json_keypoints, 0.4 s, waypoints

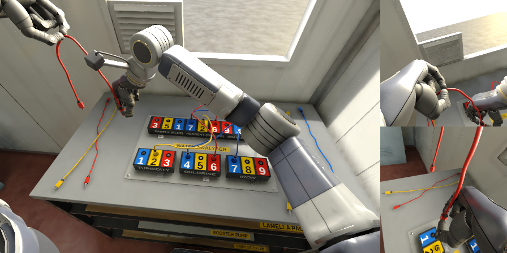R 463 241 1044, -30 16 -94, 71 70 -10, 8, tips 17 29 106, 18 60 108, 6 44 74, -10 40 66, -22 39 60. L 488 325 1242, 25 -46 -86, -97 -5 -25, 0, tips 18 -38 107, 20 -52 108, 6 -45 63, -10 -43 56, -22 -42 51. Base. Camera 113 10 1387, 68 6 -73, 9 -100 0
{"right": {"points": [498.9, 221.7, 1157.0, 453.0, 231.7, 1045.7, 472.5, 251.0, 1042.8], "thumb": [17.3, 29.2, 106.3], "index": [18.1, 59.8, 108.1], "middle": [6.1, 43.6, 74.1], "ring": [-10.1, 40.0, 66.0], "little": [-21.6, 39.1, 60.0]}, "left": {"points": [458.6, 379.7, 1344.4, 478.6, 324.5, 1239.2, 498.0, 325.5, 1244.3], "thumb": [17.9, -38.2, 107.4], "index": [20.1, -52.3, 108.4], "middle": [6.4, -45.1, 62.6], "ring": [-10.4, -42.6, 56.0], "little": [-21.9, -41.9, 51.0]}, "base": [0.0, 0.0, 0.000]}

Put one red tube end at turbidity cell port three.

{"right": {"points": [498.9, 221.7, 1157.2, 455.7, 234.4, 1045.5, 469.9, 248.4, 1043.4], "thumb": [17.7, 37.4, 104.0], "index": [19.5, 50.5, 105.5], "middle": [6.0, 43.7, 74.3], "ring": [-10.2, 40.0, 66.1], "little": [-21.4, 39.5, 59.7]}, "left": {"points": [458.0, 379.7, 1344.5, 477.8, 324.7, 1239.2, 497.7, 325.7, 1244.4], "thumb": [18.4, -45.3, 103.5], "index": [20.5, -46.0, 104.4], "middle": [6.6, -44.8, 62.7], "ring": [-10.1, -42.3, 56.2], "little": [-21.2, -41.0, 51.3]}, "base": [-0.1, -0.2, 0.000]}
